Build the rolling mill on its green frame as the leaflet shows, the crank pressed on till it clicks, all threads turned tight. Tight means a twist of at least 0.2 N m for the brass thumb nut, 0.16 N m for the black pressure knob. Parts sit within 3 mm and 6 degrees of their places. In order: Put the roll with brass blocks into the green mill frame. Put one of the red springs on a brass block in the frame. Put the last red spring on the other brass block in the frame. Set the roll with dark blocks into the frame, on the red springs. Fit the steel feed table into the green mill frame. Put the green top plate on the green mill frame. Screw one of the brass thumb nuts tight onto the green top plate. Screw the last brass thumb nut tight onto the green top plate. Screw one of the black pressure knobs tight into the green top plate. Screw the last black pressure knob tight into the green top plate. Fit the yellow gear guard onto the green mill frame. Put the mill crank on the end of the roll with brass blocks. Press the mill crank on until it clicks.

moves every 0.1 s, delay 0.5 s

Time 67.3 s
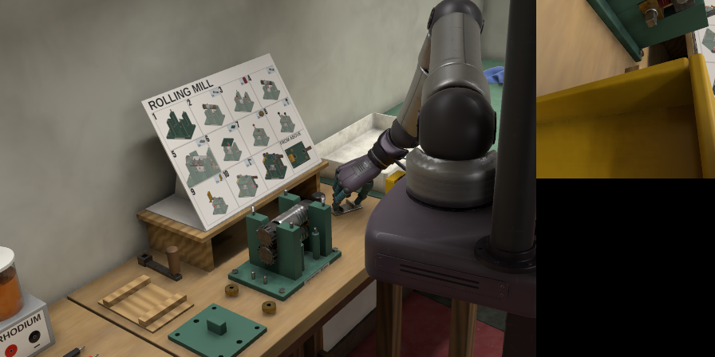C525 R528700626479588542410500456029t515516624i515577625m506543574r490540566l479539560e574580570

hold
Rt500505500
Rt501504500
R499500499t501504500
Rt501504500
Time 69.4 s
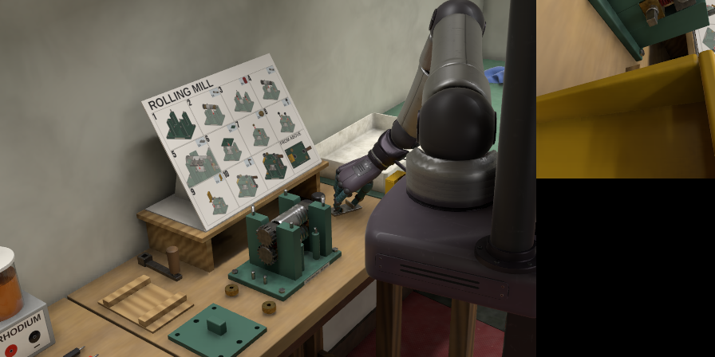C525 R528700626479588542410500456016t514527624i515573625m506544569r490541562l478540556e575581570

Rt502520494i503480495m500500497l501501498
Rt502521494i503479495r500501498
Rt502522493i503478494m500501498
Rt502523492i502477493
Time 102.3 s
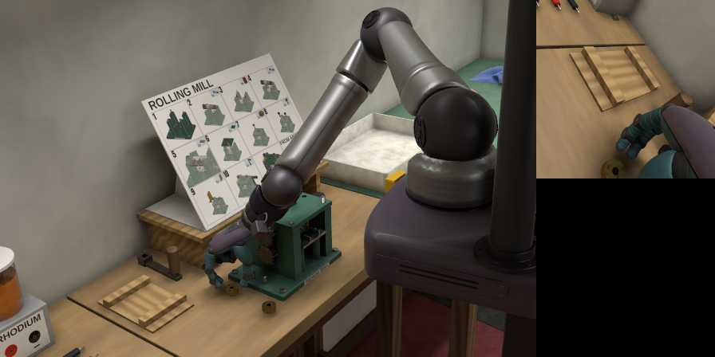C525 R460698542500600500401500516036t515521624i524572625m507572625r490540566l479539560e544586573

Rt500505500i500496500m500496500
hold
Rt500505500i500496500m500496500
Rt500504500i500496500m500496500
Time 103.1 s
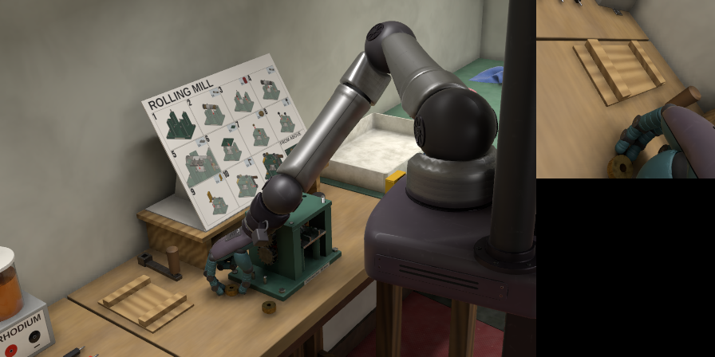C525 R460701542500600500401500516027t515526624i524568625m507568625r490540566l479539560e545590574

Rt501509498i499497499m500497499r500500499l500500499
Rt501518495i499494498m500494497r500500497l500500497
Rt502522492i499490497m500491496l501500497
Rt502520493r500500497
Ri498488497m499489496r500500497l501501498
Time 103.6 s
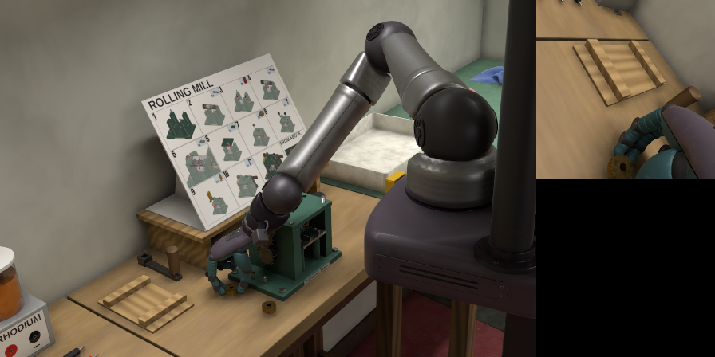C525 R460701542500600500401500516021t515528625i524565625m507564625r490540566l479539560e545590574

Rl500500498
Rr500500497l500500498
Rm500490496r500500497l500500498
R500499499
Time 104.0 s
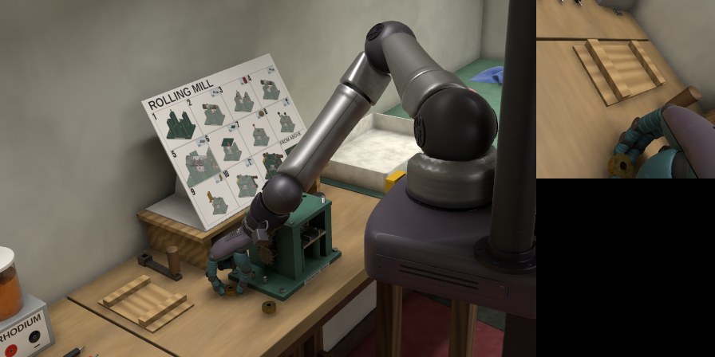C525 R460701542500600500401500516018t515532624i524565625m507564625r490540563l479539557e545590574

R500494499t502520493m500491496r500501497l500501498
R501489499e502494499
R501486499e507493500
R501486499r499501499l500501499e507493500
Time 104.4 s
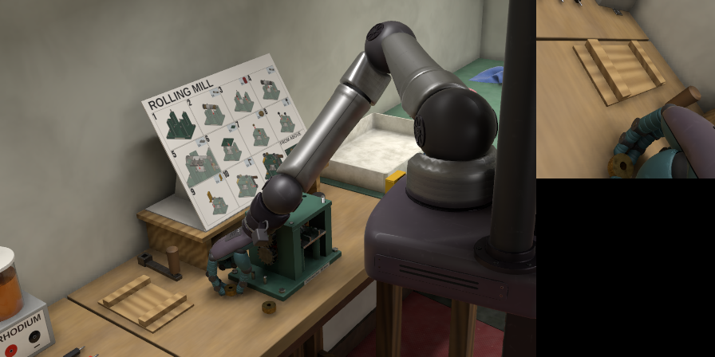C525 R460701542500600500401500516018t515531624i523565625m506563625r490540560l479540555e545590574

R500490500e505495500
hold
Rr500502499
R501499499
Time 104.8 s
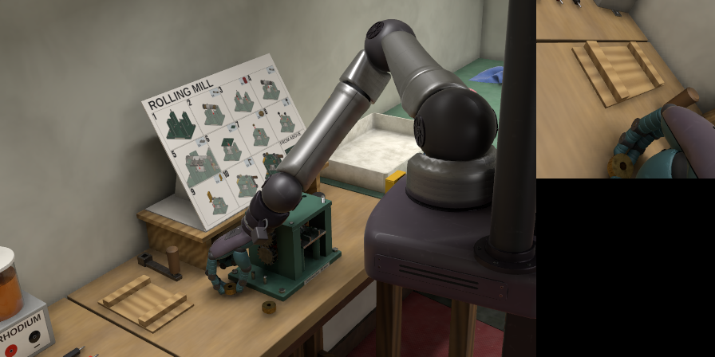C525 R460699542500600500401500516018t515531624i523565625m506563625r491541557l479541552e546588574

hold
R501498499500499500500
R501491499500496500500
R502481500500492500500
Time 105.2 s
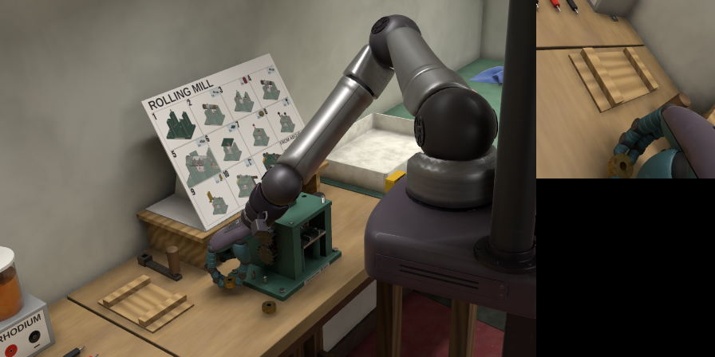C525 R460696542500600500401500516018t515531624i523565625m506563625r490542556l478542552e547587573

R504468501500485500500e498453489
R506458502500478500500e493432480
R510451504500469500500
R513447507499462501500
R520445513499455501500
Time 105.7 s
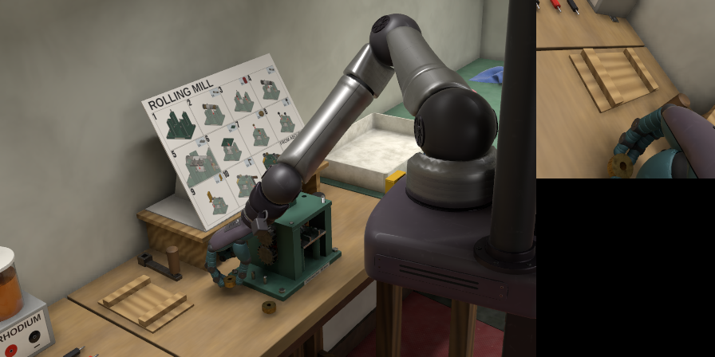C525 R460694542500600500401500514018t515531624i523565625m506563625r490543556l478542551e547583573

R529445518499448500500e468436445
R541452523499442499500e468458455
R549461527499440498500e464477465
R554471530499439498500e459493475
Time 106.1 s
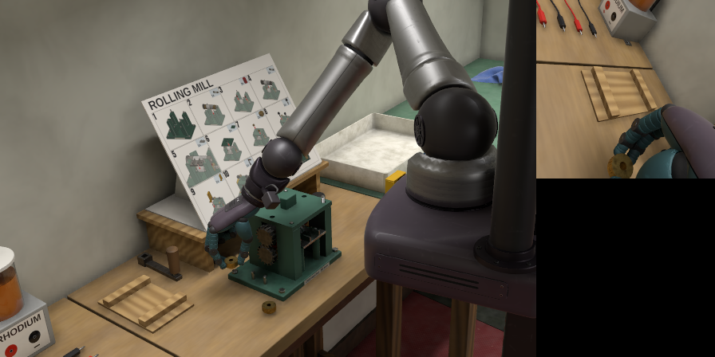C525 R463680544500600500401500485018t515531624i523565625m506563625r490543556l478542551e542556563

R557480533499439498500e455503481
R559489534499442498500t501520493i499488496l500500499e454511485
R558497534499447498500e456515488
R554503530499455498500e461517490
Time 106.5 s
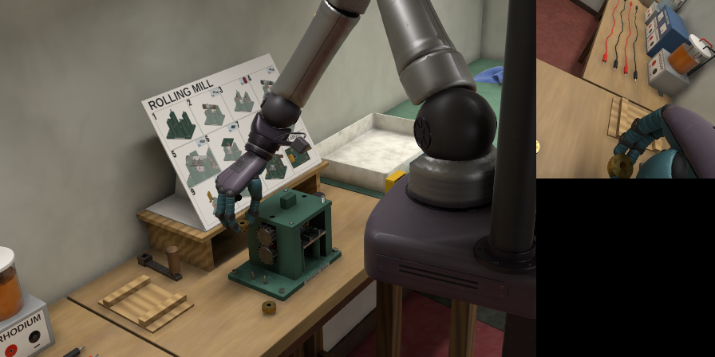C525 R473663550499600499429499430018t515531624i523565625m506563625r490543556l478542551e531538546

R547507526500463498500e467518493
R537510520500475498500e473517496
R527513515500485498500e478517498
R517511509e484514500
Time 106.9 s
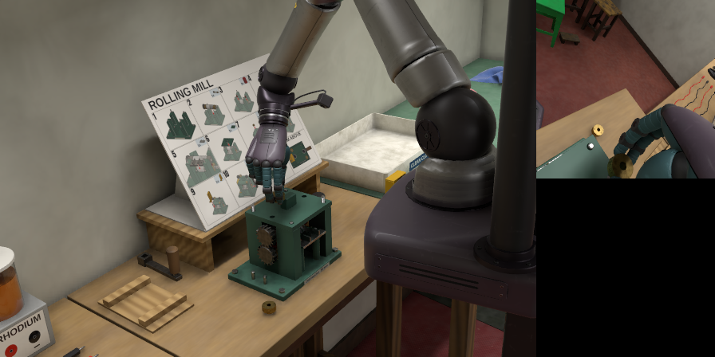C525 R492656561500600499491499400018t515531624i524564625m506563625r490543556l478542551e517540539

R508507504501497499500
hold
hold
hold
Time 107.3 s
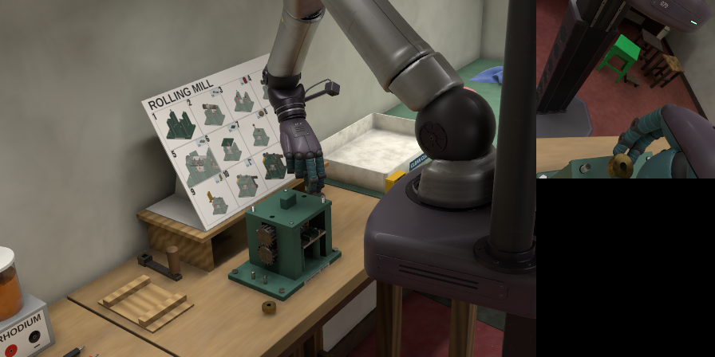C525 R506659570502600499531498405018t514531624i524564625m506563625r490543556l478542551e508545538

R502500499500500500500
R503501499499500501500e496503499
R503504499t503520493e493506499
R502506499e491508499
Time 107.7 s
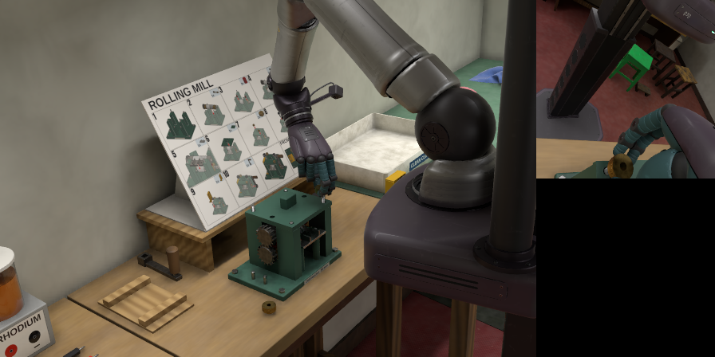C525 R509661572503600499535498406018t514531624i524564625m506563625r490543556l478542551e505547537

hold
hold
hold
hold
R501503499
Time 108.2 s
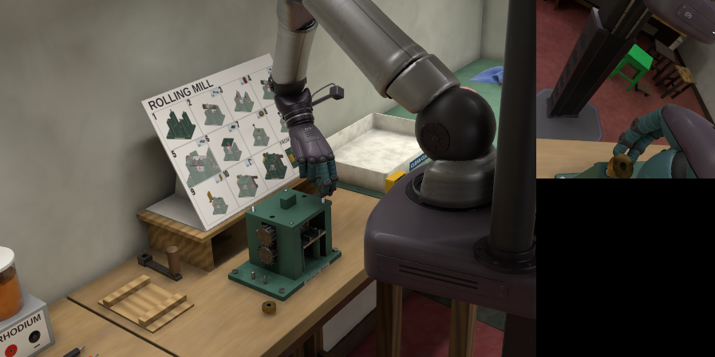C525 R510662572502600499535498406018t514531624i524564625m506563625r490543556l478542551e504548537

R501506499e493507499
hold
hold
hold
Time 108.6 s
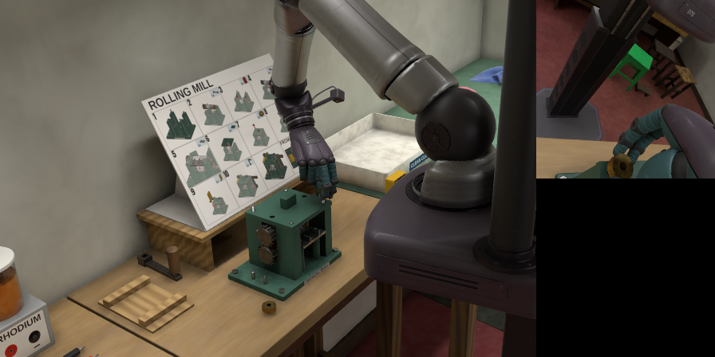C525 R510663572502600499535498407018t515531624i524564625m506563625r490543556l478542551e503549537

hold
R501500500
R501500500500502500500t504519494
R501500500500514500500e495506501
